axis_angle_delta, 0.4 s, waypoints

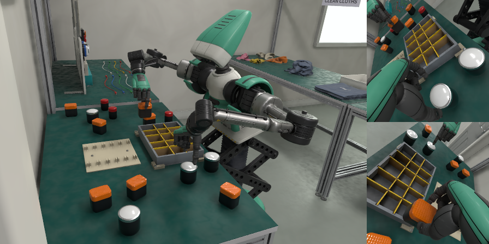R 462 -74 150, 0 -1 -100, 11 99 -1, 24, tips 15 21 125, 15 74 126, 6 45 63, -10 42 56, -22 42 51. L 445 332 107, 1 0 -100, 9 100 0, 48, tips 15 -4 125, 15 -90 126, 6 -44 74, -10 -40 66, -21 -39 60. Camera 864 1050 590, -43 -81 -40, -89 45 5

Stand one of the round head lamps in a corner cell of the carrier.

right position: -0.5 2.6 -0.9; rotation: 0.17 -0.02 0.99 2.2; gripper: 0.8; thumb: 0.1 1.2 -0.2; index: 0.1 -1.3 -0.2; middle: 0.0 0.0 0.0; ring: 0.0 0.1 -0.1; little: 0.1 -0.1 0.0
left position: 0.0 0.0 0.0; rotation: -0.93 -0.35 0.10 0.1; gripper: 4.8; thumb: 0.0 -0.1 0.0; index: 0.0 0.0 0.0; middle: 0.0 0.0 0.0; ring: 0.0 0.0 0.0; little: 0.0 0.0 0.0
